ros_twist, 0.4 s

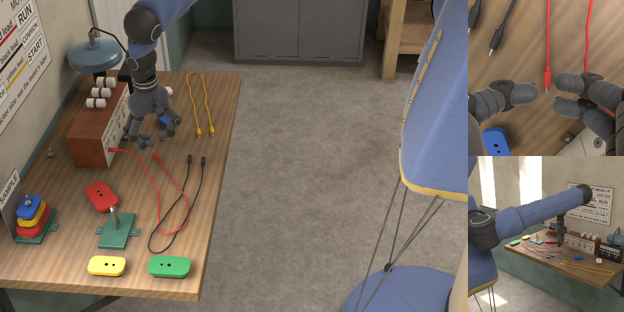R 819 54 69, -1 0 -100, 74 67 -1, 16, tips 0 -20 158, 15 18 160, -15 19 160. Base. Camera 232 1197 1057, 23 -73 -64, -96 -27 -4

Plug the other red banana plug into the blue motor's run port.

twist: {linear: {x: -0.001, y: 0.003, z: -0.120}, angular: {x: 0.00, y: 0.01, z: 0.02}}
gripper: {position: 0.020}
thumb: {thumb_x: 0.000, thumb_y: 0.000, thumb_z: 0.000}
index: {index_x: 0.000, index_y: 0.000, index_z: 0.000}
middle: {middle_x: 0.000, middle_y: 0.000, middle_z: 0.000}
cmd_vel: {linear: {x: 0.000, y: 0.000}, angular: {z: 0.000}}
